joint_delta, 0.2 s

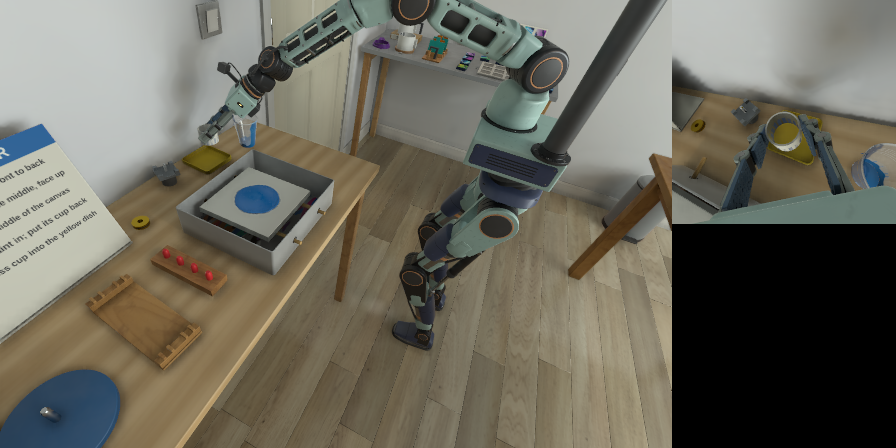R joints -30 66 -12 62 -122 -12 -52, 785 358 116, 61 34 -71, 49 -87 0, 53. Torso joints 408. Base. Camera 107 1002 641, 26 -66 -70, -89 -44 9

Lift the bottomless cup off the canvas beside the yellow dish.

R512546503455508512498498 B500500500
